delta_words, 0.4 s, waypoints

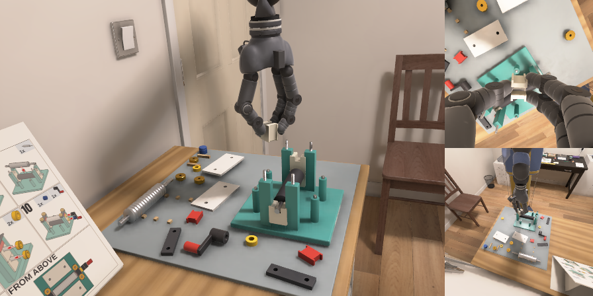R 74 249 707, 0 100 1, 88 0 47, 17, tips 0 -21 176, 15 19 178, -15 19 178. Camera 429, -3 38 92, 100 8 0

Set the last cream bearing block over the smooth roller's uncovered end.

R up 16 near 108 ccw 28 close 15t500518492i500484494m500484494
